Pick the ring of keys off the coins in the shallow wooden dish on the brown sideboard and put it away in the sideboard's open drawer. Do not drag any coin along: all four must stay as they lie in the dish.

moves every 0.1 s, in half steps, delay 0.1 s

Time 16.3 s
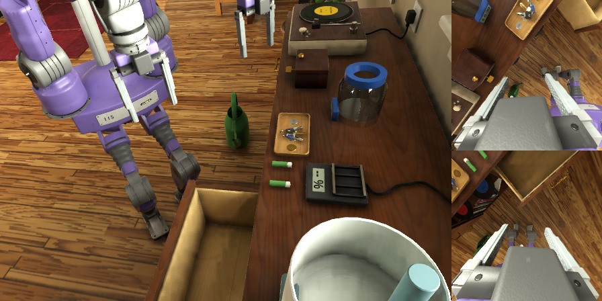C544 R450599382500600500417500445080e368526445 L509604448500600500417500445080e425521506

hold
R489500499 L504504492500496500500
R472500497 L511508482500490500500
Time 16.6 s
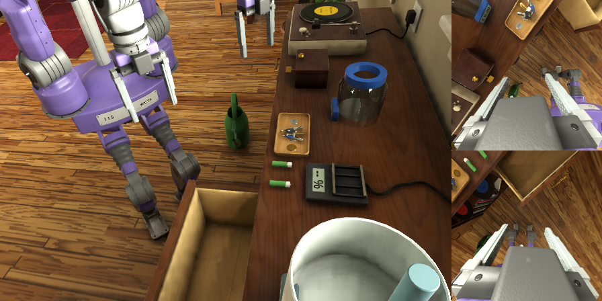C544 R449599382500600500417500445080e367526445 L509604448500600500417500444080e426521506

R451500493 L521514468500482500500
R434500490 L531522452500474500500
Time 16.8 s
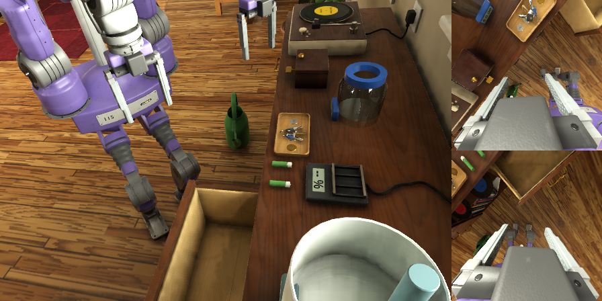C544 R444599381500600500417500445080e364525447 L511606444500600500421500439080e429522504

R421500490 L538528441500468500500
R418500489 L539528439500464500495
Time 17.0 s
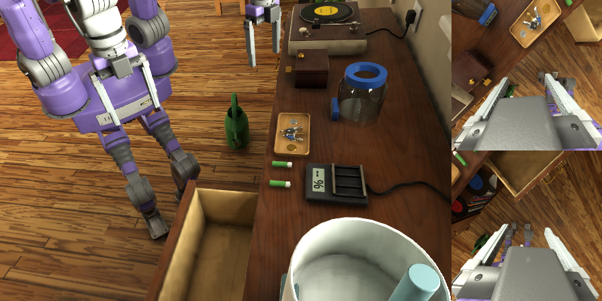C544 R435599380500600500417500445080e360523450 L515609438500600500429500430080e434523499

R418500489 L541528438500464500500
R419500491 L540528436499466498500
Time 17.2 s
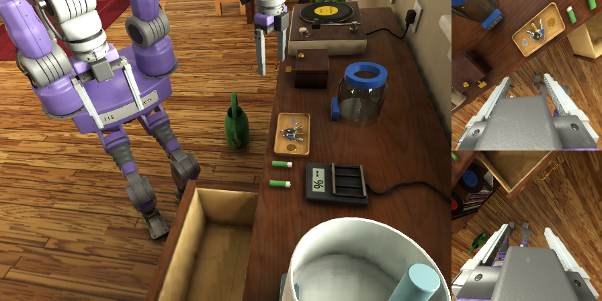C544 R427599379500600500417500445080e356522454 L519612432499600500439500421075e440526494

R432500493 L540530436499464498500
R449500493 L541530438498464501500
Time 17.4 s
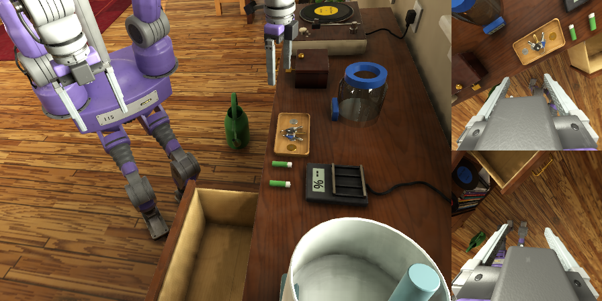C544 R420599378500600500417500445080e354521456 L523614426500600500447500415075e443528492

R469500495 L541538438498466501500
L541550438500466500500
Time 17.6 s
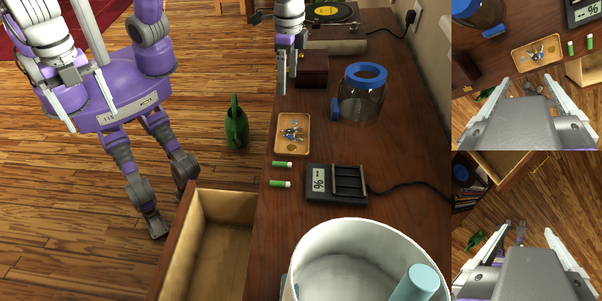C544 R415599378500600500417500445080e352521459 L528619418499600500462500408075e451534484

L535564446499470498500
L526578458499476498500
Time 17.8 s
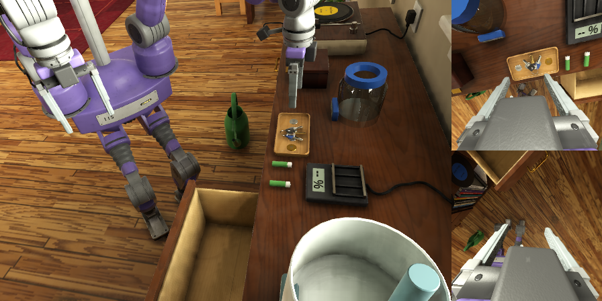C544 R415599378500600500417500445080e351521459 L532626412500600500473500404075e456539479

L515576474500484500500
L507560489
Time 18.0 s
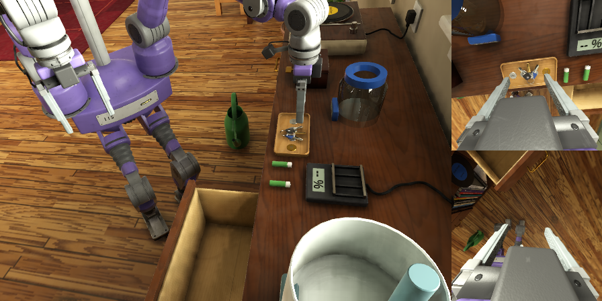C544 R415599378500600500417500445080e351521459 L534634409500600500479500402075e460543476

L503538497
L500520500
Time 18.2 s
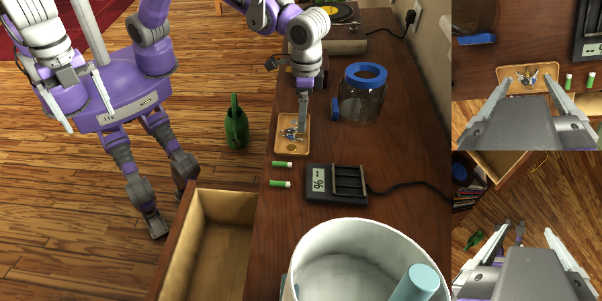C544 R415599378500600500417500445080e351521459 L534638408500600500480500402075e460544475

L500508500
L500504500
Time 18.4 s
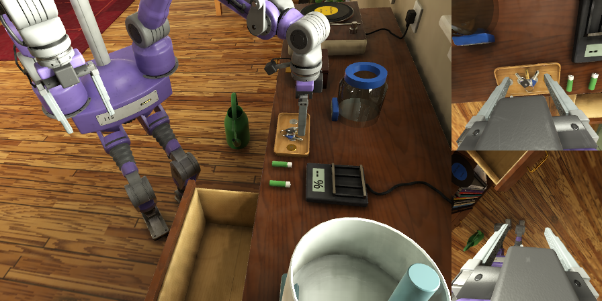C544 R415599378500600500417500445080e352521459 L534640408500600500480500402075e461545474

hold
hold
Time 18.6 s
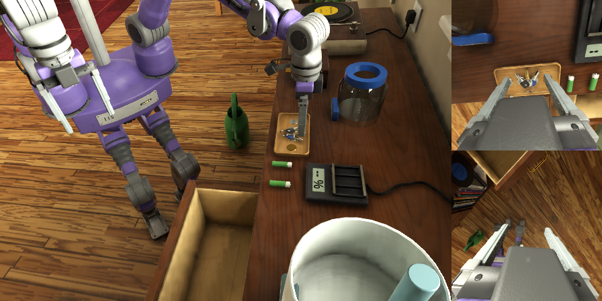C544 R415599378500600500417500445080e352521459 L534640408500600500480500402075e461545474

L500500500
L500512500
L500524500499498498500
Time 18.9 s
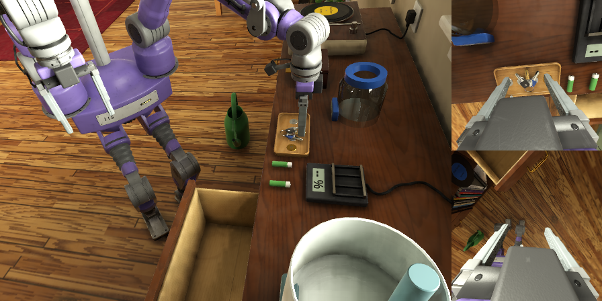C544 R415599378500600500417500445080e352521459 L534640408500600500480500402075e461545474

L500532500
L500534500
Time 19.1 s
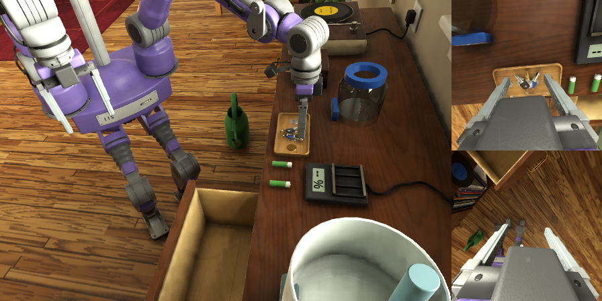C544 R415599378500600500417500445080e352521459 L534643408501600500480500402075e462546474

L500528500
L500520500
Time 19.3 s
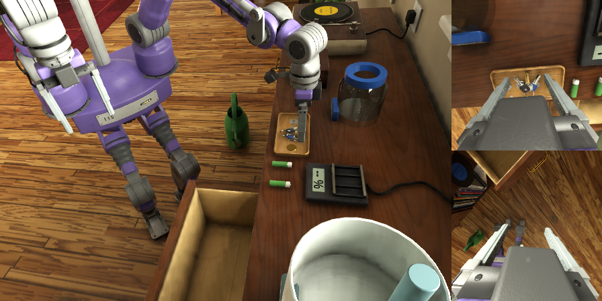C544 R415599378500600500417500445080e352521459 L534646408501600500480500402075e462547473

L500510500
hold
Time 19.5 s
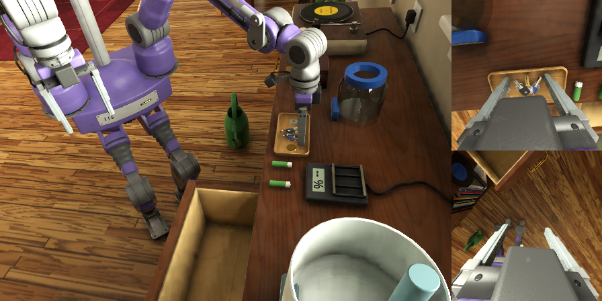C544 R415599378500600500417500445080e352521459 L534649408501600500480500402075e463547473

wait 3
L499500498
L499498498
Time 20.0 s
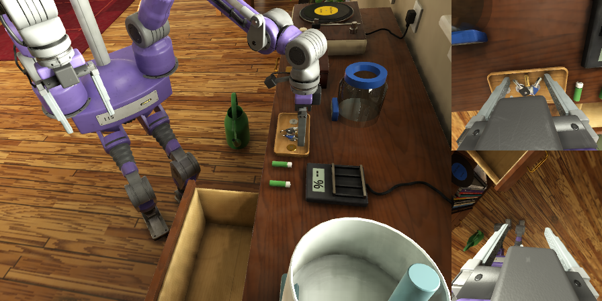C544 R415599378500600500417500445080e352521459 L534649408501600500480500402075e463547473

hold
hold
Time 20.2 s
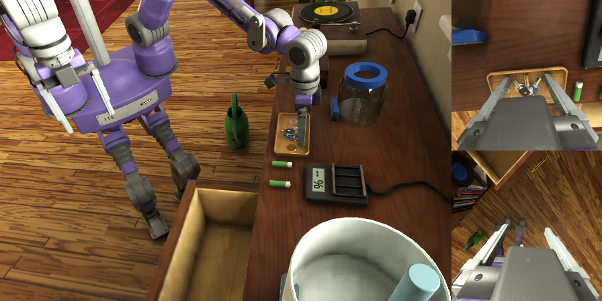C544 R415599378500600500417500445080e352521459 L534648408501600500480500402075e463547473

L500498500500500500477
hold
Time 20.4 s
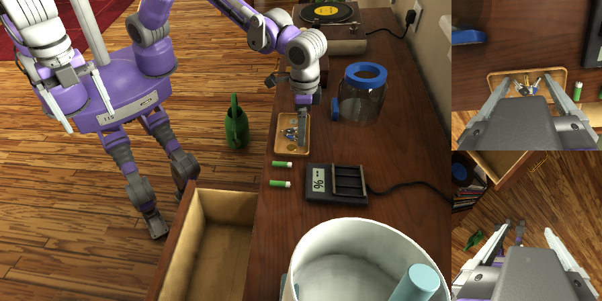C544 R415599378500600500417500445080e352521459 L534648408501600500480500402075e463547473

hold
hold
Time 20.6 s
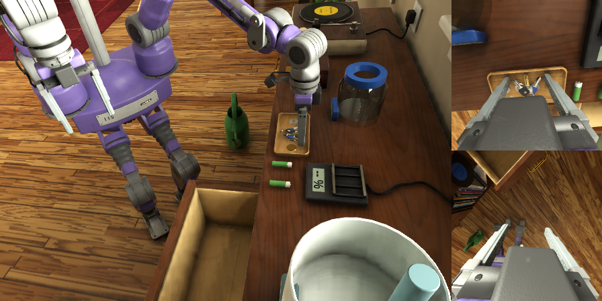C544 R415599378500600500417500445080e352521459 L534648408501600500480500402064e463547473

hold
hold
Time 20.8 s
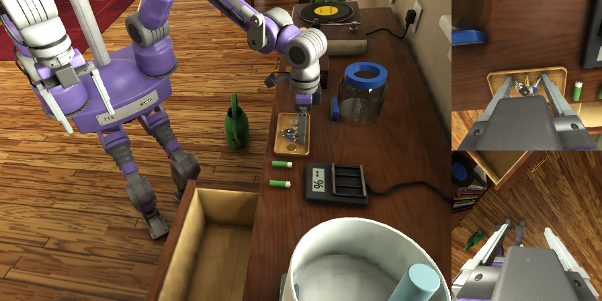C544 R415599378500600500417500445080e352521459 L534648408501600500480500402063e463547473

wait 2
L500482500
L497460499500496500500
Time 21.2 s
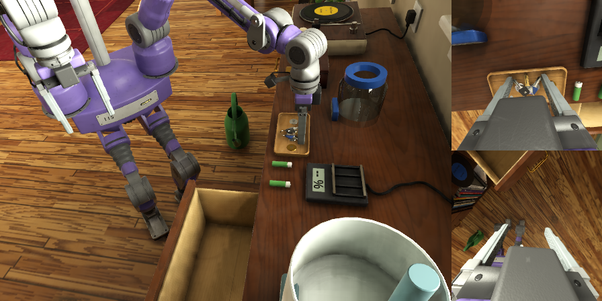C544 R415599378500600500417500445080e352521459 L534647408501600500480500402063e462547473

L486438490500484500500
L472428473500472500500
